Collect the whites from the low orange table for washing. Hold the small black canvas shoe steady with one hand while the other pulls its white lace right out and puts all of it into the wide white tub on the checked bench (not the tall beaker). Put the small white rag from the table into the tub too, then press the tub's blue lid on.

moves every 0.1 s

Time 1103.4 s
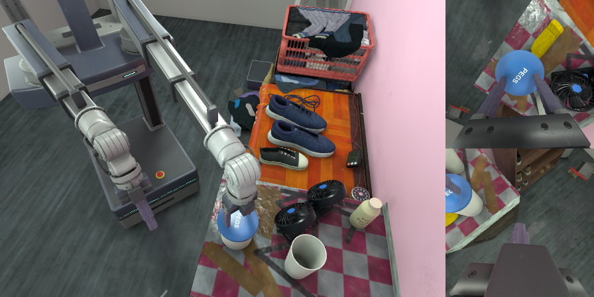C553 R454672319526586457415499447000e421617364 L510680328500600500585500553059e498617350

R500513500e500514499 L500513500e500514499
R500515501e500515500 L500514500e500515500
R500509501e500510500 L500509500e500510500
R500499500 L500499500
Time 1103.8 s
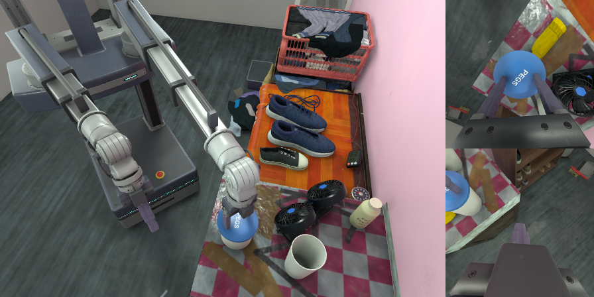C553 R454675319526586457415499447000e421621364 L510684328500600500585500553059e498621350

hold
hold
R500499500
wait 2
R500495500e500496500 L500495500e500496500
R500487500e500488500 L500487500e500488500
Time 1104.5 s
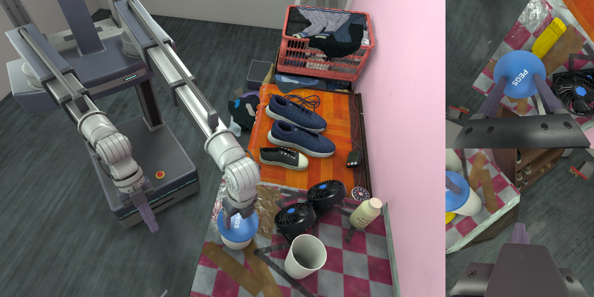C553 R454675318526586457415499447000e421621364 L510684328500600500585500553059e498621350

R500478500e499480501 L500478501e500480500
R499471501e498476502 L499470501e500476500
R499467501e497475505 L499466501e500475500
R499469501e498476503 L499468500e500476500
